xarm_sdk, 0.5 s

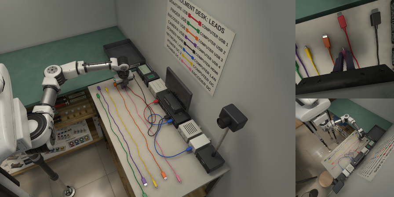R 734 311 14, 0 18 -98, 100 0 0, 10. Base. Camera 444 -601 976, 30 59 -75, 89 -45 1
arm.set_servo_cartesian([734.0, 310.9, 13.6, 179.8, -10.3, 89.9])
arm.set_gripper_position(75)
base.move(0.0, 0.0, 0.0)

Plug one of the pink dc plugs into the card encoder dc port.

arm.set_servo_cartesian([734.5, 299.7, 45.8, 179.8, -10.3, 82.8])
arm.set_gripper_position(0)
